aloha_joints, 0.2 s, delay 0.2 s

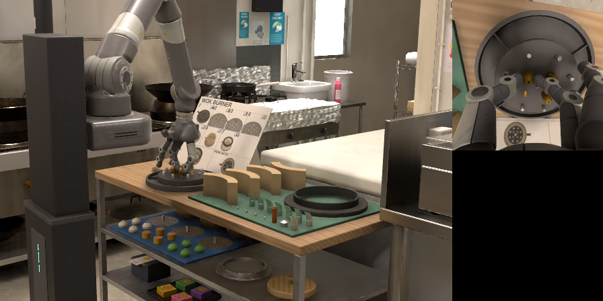R joints -33 42 -3 117 9 25 -89, 456 254 68, -2 6 -100, -16 98 6, 15, tips 0 -19 175, 30 94 176, 0 19 178, -30 95 177. Torso joints 887. Camera -743 -1750 632, 56 80 -21, 82 -57 1
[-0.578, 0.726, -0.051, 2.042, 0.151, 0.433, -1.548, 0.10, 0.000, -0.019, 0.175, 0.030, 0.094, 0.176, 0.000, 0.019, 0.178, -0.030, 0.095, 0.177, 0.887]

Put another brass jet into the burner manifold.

[-0.801, 0.735, -0.282, 2.084, 0.541, 0.408, -0.936, 0.00, 0.000, -0.010, 0.172, 0.030, 0.094, 0.176, 0.000, 0.005, 0.173, -0.030, 0.095, 0.177, 0.888]
